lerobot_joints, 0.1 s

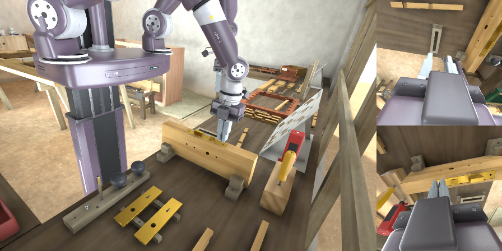R joints -33 55 18 72 -1 36 124, 460 72 184, 0 -1 -100, -100 0 0, 8. L joints 21 32 -3 138 2 12 -23, 332 291 277, 1 -1 -100, 0 -100 1, 34. Torso joints 859. Base. Camera 668 -472 504, -48 75 -45, 82 57 7
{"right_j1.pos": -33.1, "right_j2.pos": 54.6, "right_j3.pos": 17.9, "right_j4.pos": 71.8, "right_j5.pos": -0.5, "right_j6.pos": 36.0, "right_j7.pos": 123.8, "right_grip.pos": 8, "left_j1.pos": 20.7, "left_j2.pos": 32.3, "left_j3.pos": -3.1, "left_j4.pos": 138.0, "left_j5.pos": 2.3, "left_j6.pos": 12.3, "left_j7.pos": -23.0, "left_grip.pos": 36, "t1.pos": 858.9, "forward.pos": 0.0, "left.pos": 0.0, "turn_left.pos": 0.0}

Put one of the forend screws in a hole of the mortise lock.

{"right_j1.pos": -33.9, "right_j2.pos": 55.6, "right_j3.pos": 17.6, "right_j4.pos": 70.6, "right_j5.pos": -0.2, "right_j6.pos": 36.3, "right_j7.pos": 124.4, "right_grip.pos": 0, "left_j1.pos": 20.4, "left_j2.pos": 32.3, "left_j3.pos": -3.1, "left_j4.pos": 138.0, "left_j5.pos": 1.1, "left_j6.pos": 12.2, "left_j7.pos": -21.7, "left_grip.pos": 36, "t1.pos": 858.9, "forward.pos": 0.0, "left.pos": 0.0, "turn_left.pos": 0.0}
